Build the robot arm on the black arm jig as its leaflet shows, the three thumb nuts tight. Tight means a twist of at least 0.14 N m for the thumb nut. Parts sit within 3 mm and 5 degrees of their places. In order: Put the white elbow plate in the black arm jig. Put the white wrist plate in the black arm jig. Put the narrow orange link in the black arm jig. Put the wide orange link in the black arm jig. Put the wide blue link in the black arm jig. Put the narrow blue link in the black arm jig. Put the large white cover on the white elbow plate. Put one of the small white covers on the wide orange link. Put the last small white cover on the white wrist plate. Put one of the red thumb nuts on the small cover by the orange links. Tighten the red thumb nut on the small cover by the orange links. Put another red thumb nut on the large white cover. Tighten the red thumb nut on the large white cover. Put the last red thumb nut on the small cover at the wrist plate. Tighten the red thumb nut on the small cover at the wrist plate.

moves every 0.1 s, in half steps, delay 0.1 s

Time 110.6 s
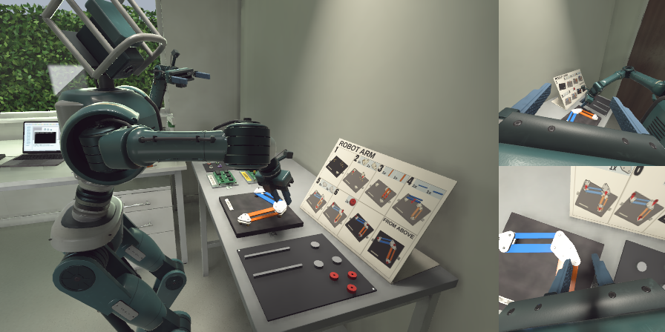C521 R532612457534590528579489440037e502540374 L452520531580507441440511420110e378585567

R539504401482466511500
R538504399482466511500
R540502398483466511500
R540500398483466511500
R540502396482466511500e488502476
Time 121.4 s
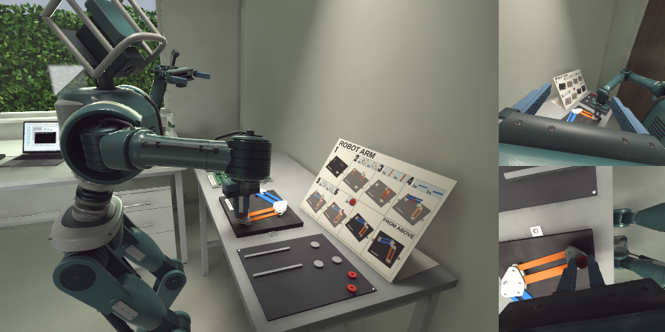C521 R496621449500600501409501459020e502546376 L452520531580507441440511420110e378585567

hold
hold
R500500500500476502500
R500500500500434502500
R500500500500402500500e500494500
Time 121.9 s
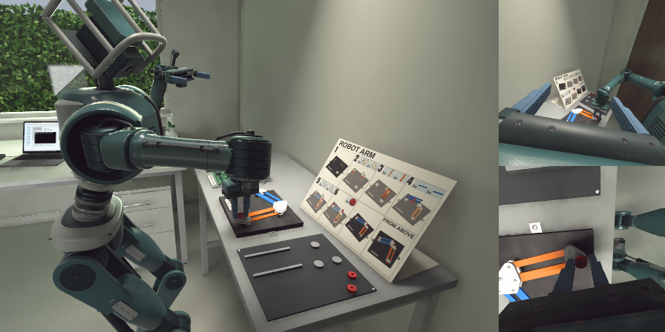C521 R495622449500600501414500448028e503546376 L452519531580507441440511420110e378585567

R500498500500388500500
R500498500500386500500
R500500500500386500500e500490502
R500500500500384500500
R500500500500384500500
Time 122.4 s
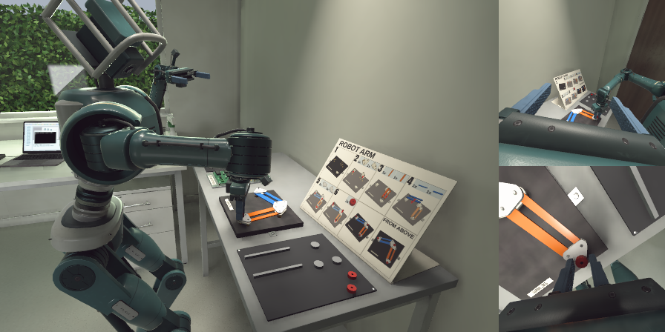C521 R495622449500600501498501400028e503545376 L452519531580507441440511420110e378585567

R500500500500384500500
R500500500500384500500e500494500
R500500500500384500500
R500500500500386500500
R500500500500386500500e500494500
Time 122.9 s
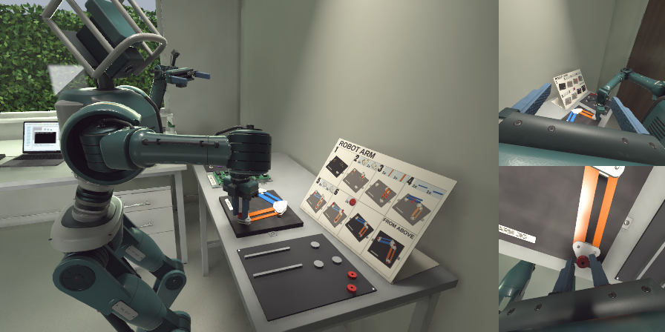C521 R495622449500600501580501440028e503544377 L452520531580507441440511420110e378585567

R502500500500384500500
R500500500500384500500
R500500500500386500500e500490500
R500500500500386500500
R500500500500384500500
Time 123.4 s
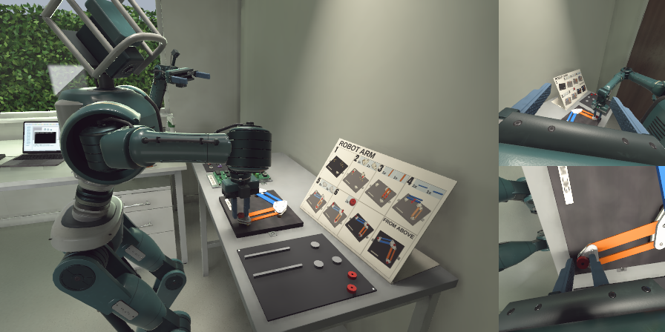C521 R495622449500600502592499538028e503542377 L452519531580507441440511420110e378585567

R500502500498386500500
R500500500498386500500
R500500500500386500500
R500500500500384500500e500492500
R500500500500384500500
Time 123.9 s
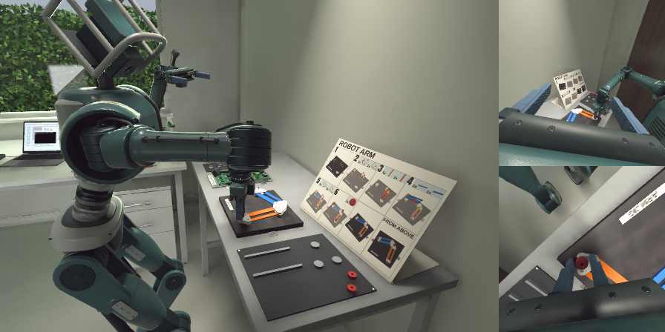C521 R495622449500600502514498599028e503542377 L452520531580507441440511420110e378585567

R500498500498386500500
R500500500498386500500
R500500500500384500500
R500500500500386500500e500494500
R500500500500388500500
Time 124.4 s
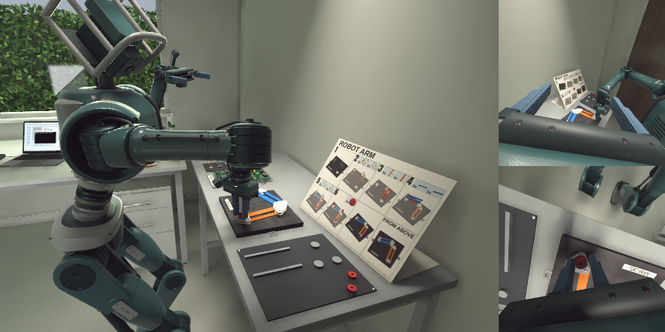C521 R495622449500600502421499562028e503541378 L452520531580507441440511420110e378585567

R500500500500416500500
R500500500500458500500
R500500500500488500500
hold
R500500500500500500472
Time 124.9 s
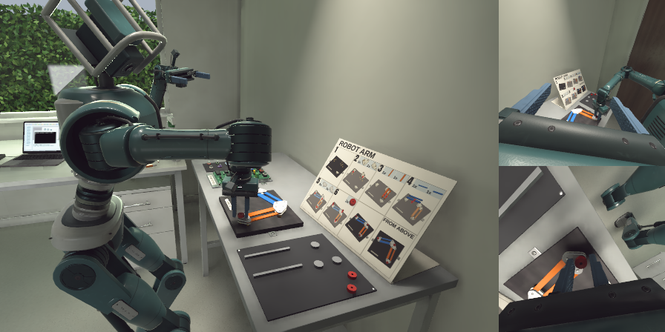C521 R495622449500600502400500507028e503540378 L452520531580507441440511420110e378585567

hold
hold
hold
R498500500500524500500
R498500500500568500500e500498500
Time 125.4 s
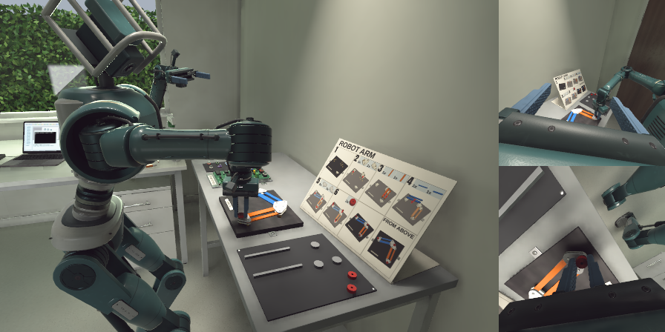C521 R496622449500600502400500508020e503540378 L452520531580507441440511420110e378585567

R498500500500600502500
R498500500500612502500
R496500501500614500500e500504502
R496500501500614500500
R496500501502616502500e499500496
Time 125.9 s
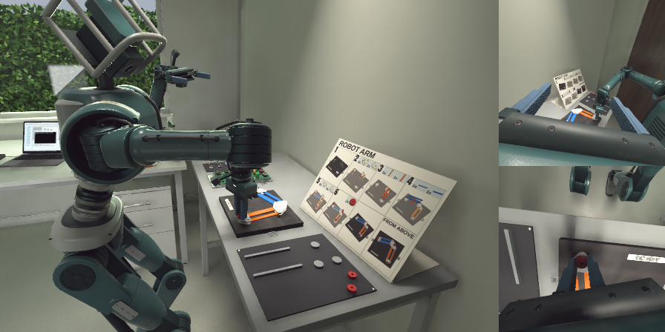C521 R496622449501600501437499578020e503541378 L452520531580507441440511420110e378585567

R496500501502616502500
R496500501500616500500
R496500501502614500500
R496500501502614500500e500502498
R496500501502614500500
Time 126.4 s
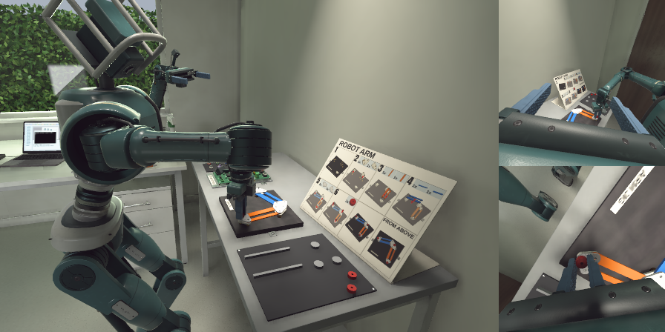C521 R496622449500600501546499589020e503542377 L452520531580507441440511420110e378585567

R496500501502614500500
R496500501502616500500
R496500501502616500500e500502498
R496500501502616500500
R496500501502614500500
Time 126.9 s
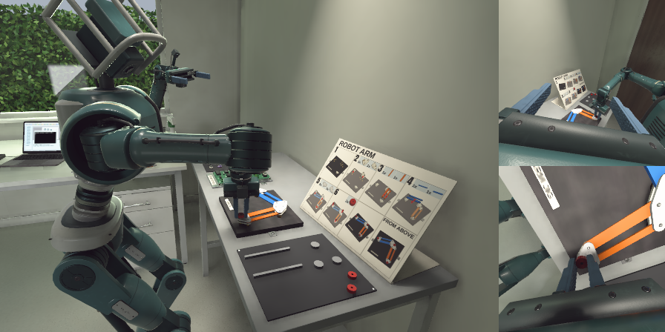C521 R496622449500600501600500505020e503543377 L452520531580507441440511420110e378585567

R496500501500614500500e500504500
R498500500500614500500
R498500500500616500500
R498500500500614500500e500506500
R498500500500614500500
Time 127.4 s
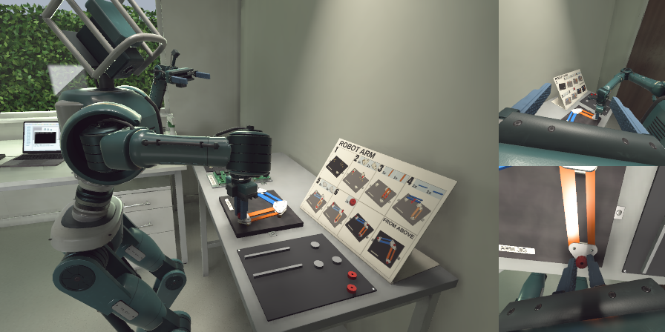C521 R496622449500600502555502416020e502544376 L452520531580507441440511420110e378585567

R498500500500614500500
R498500500500614500500e500502500
R498500500500616500500
R498500500500616500500
R498500500500614500500
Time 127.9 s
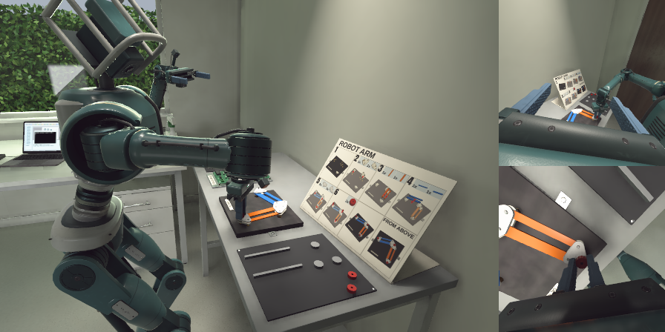C521 R496622449500600502456502410020e502545376 L452520531580507441440511420110e378585567

R498500500500610500500e500502500
R498500500500584500500
R498500500500542500500
hold
hold
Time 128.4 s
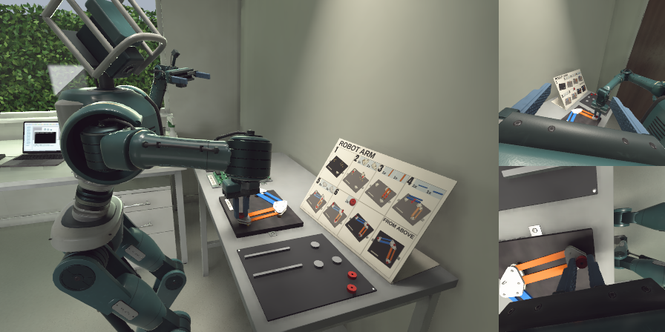C521 R496622449500600502409501459020e502546376 L452520531580507441440511420110e378585567

R496500501500500500514
R496500501500500500508
R498500500
hold
R502500500500492500500
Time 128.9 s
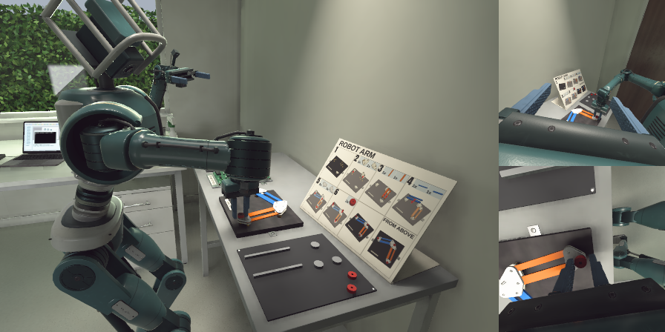C521 R495622449500600502408501460028e502546376 L452520531580507441440511420110e378585567

R500500500500454500500
R500500500498414500500
R500500500498392500500
R500500500500388500500e500488502
R500500500500386500500
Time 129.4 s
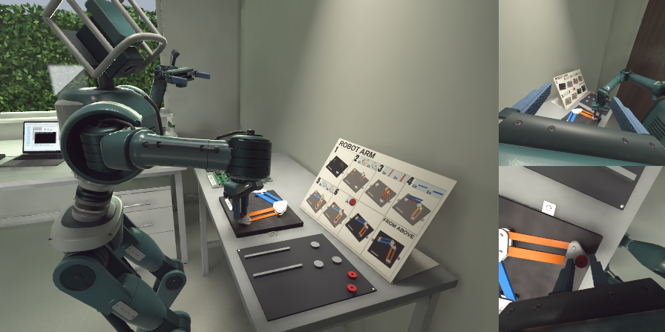C521 R495622449500600501449501414028e503546376 L452520531580507441440511420110e378585567

R500500500500384500500
R500500500500384500500
R500500500500384500500
R500500500500384500500e500492500
R500500500500386500500
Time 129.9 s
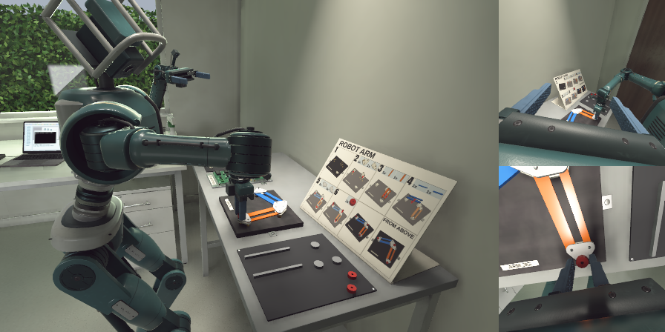C521 R495622449500600501539501408028e503545376 L452520531580507441440511420110e378585567

R500500500500384500500
R500500500500386500500
R502500500500386500500e500492500
R502500500500384500500
R500498500500384500500
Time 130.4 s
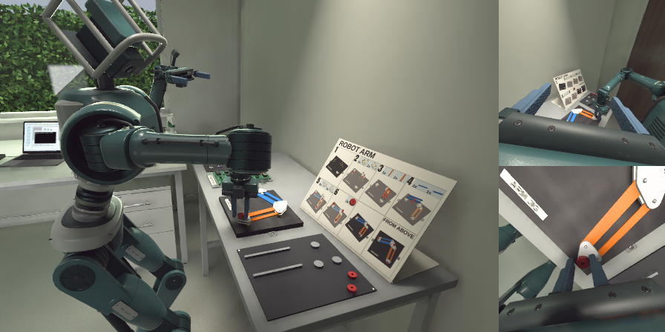C521 R495622449500600502600500497028e503543377 L452519531580507441440511420110e378585567

R498500500498384500500
R500500500500384500500e500492502
R500500500500384500500
R500500500500384500500
R500502500498384500500
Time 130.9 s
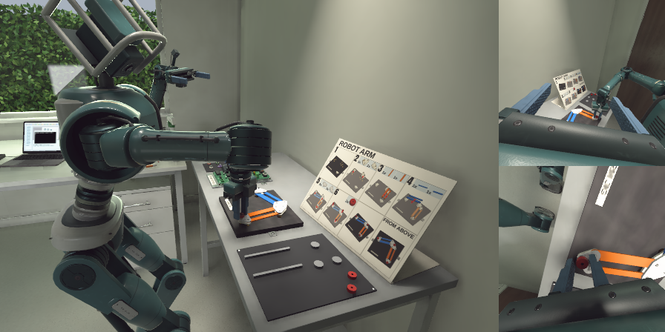C521 R495622449500600502552498585028e503541377 L452520531580507441440511420110e378585567

R500500500500386500500
R500500500500386500500e499492504
R500500500500386500500
R500498500498384500500
R500498500500386500500
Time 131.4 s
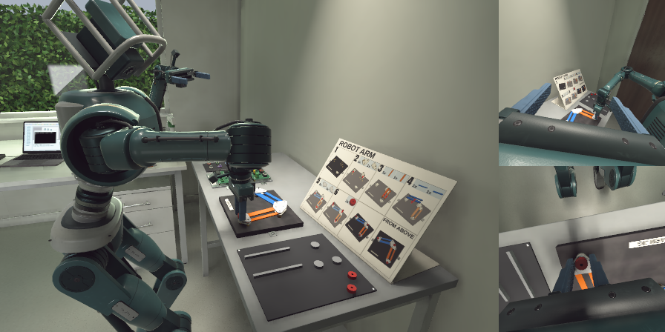C521 R495622449500600502462498593028e502541378 L452520531580507441440511420110e378585568

R500500500500386500500e500494502
R500502500500388500500
R502500500500398500500
R500500500500436500500
R500500500500474500500
